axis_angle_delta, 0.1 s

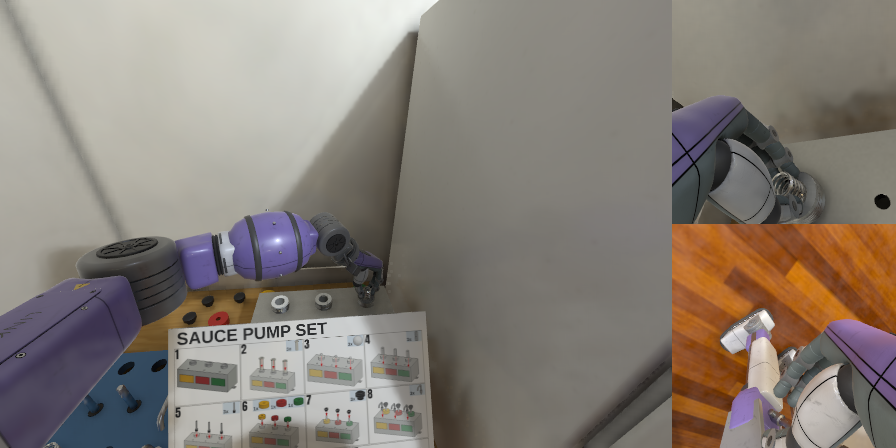R -28 -214 491, 75 43 -50, -60 12 -79, 30, tips 15 25 124, 21 69 125, 4 69 126, -12 70 122. L 617 27 941, 0 1 -100, -72 69 0, 13, tips 15 -33 124, 23 -61 125, 7 -61 125, -10 -43 56. Base. Camera 173 18 1354, 88 17 -45, 20 -98 0

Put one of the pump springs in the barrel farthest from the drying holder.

right gripper: 3.0; thumb: 0.0 0.0 0.0; index: 0.0 0.0 0.0; ring: 0.0 0.0 0.0
left position: 0.0 0.0 0.0; gripper: 0.0; thumb: 0.1 -1.0 -0.3; index: 0.0 0.5 -0.2; middle: 0.0 0.5 -0.3; ring: 0.0 0.0 0.0
base: 0.0 0.0 0.0
